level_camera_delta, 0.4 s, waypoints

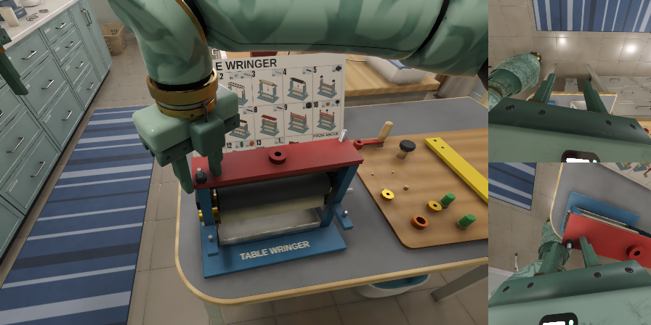R -62 258 229, 0 100 1, 75 0 66, 39. L -414 212 368, -1 100 0, 7 0 100, 54. Base. Head 7 45. Camera 498, 0 71 70, 100 0 0

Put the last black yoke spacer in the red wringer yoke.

R500479500 L500500500 B500500500 E500500
